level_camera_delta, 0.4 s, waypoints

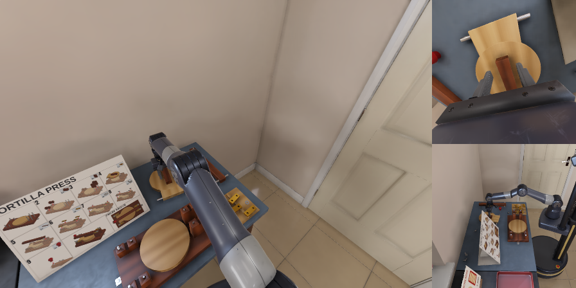R -261 689 618, 0 100 0, -89 0 -45, 54. Base. Camera 1566, 0 61 79, 100 0 0

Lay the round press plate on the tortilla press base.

R500540500500500500500 B500500500
